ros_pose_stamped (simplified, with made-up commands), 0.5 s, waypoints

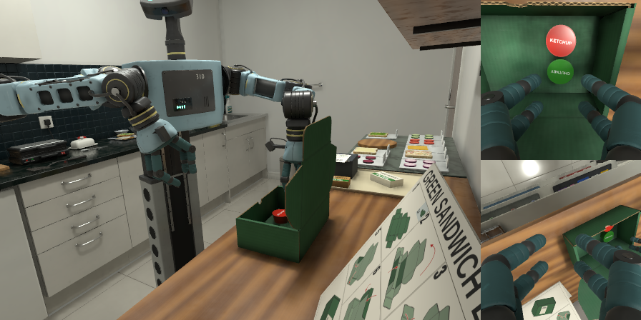R 390 -233 1052, 14 38 -91, 0 92 39, 32, tips 19 -24 131, 19 24 131, -19 24 131, -19 -24 131. L 523 39 966, 0 0 -100, -28 96 0, 44, tips 19 30 131, 19 -30 131, -19 -30 131, -19 30 131. Base. Camera 969 -563 1247, -72 65 -25, 68 73 -6
right_pose: {position: {x: 0.3903, y: -0.2328, z: 1.0520}, orientation: {x: 0.016, y: 0.978, z: 0.198, w: 0.071}}
right_gripper: {position: 0.0322}
right_thumb: {thumb_x: 0.0188, thumb_y: -0.0241, thumb_z: 0.1311}
right_index: {index_x: 0.0186, index_y: 0.0243, index_z: 0.1312}
right_middle: {middle_x: -0.0186, middle_y: 0.0239, middle_z: 0.1310}
right_ring: {ring_x: -0.0186, ring_y: -0.0240, ring_z: 0.1314}
left_pose: {position: {x: 0.5231, y: 0.0388, z: 0.9663}, orientation: {x: -0.140, y: 0.990, z: 0.001, w: 0.000}}
left_gripper: {position: 0.0438}
left_thumb: {thumb_x: 0.0186, thumb_y: 0.0301, thumb_z: 0.1309}
left_index: {index_x: 0.0186, index_y: -0.0299, index_z: 0.1312}
left_middle: {middle_x: -0.0186, middle_y: -0.0300, middle_z: 0.1309}
left_ring: {ring_x: -0.0186, ring_y: 0.0301, ring_z: 0.1313}
base: {forward: 0.0000, left: 0.0000, turn_left: 0.000}

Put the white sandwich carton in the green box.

right_pose: {position: {x: 0.3899, y: -0.2322, z: 1.0523}, orientation: {x: 0.016, y: 0.978, z: 0.197, w: 0.071}}
right_gripper: {position: 0.0320}
right_index: {index_x: 0.0186, index_y: 0.0237, index_z: 0.1320}
right_middle: {middle_x: -0.0186, middle_y: 0.0244, middle_z: 0.1311}
right_ring: {ring_x: -0.0186, ring_y: -0.0239, ring_z: 0.1315}
left_pose: {position: {x: 0.5074, y: 0.1784, z: 0.9672}, orientation: {x: -0.015, y: 0.999, z: -0.013, w: 0.047}}
left_gripper: {position: 0.0830}
left_thumb: {thumb_x: 0.0186, thumb_y: 0.0500, thumb_z: 0.1310}
left_index: {index_x: 0.0186, index_y: -0.0488, index_z: 0.1312}
left_middle: {middle_x: -0.0186, middle_y: -0.0500, middle_z: 0.1311}
left_ring: {ring_x: -0.0186, ring_y: 0.0489, ring_z: 0.1313}
